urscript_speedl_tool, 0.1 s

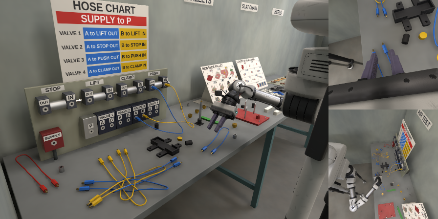R 228 409 837, -53 71 -47, -66 1 75, 27. Base. Camera 504, 1 36 93, 100 -2 0

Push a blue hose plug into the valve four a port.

speedl(in_tool([-0.073, -0.068, 0.055, 0.29, 0.08, -0.32]), a=5)
rq_move(192)
set_base([0.000, 0.000, 0.00])
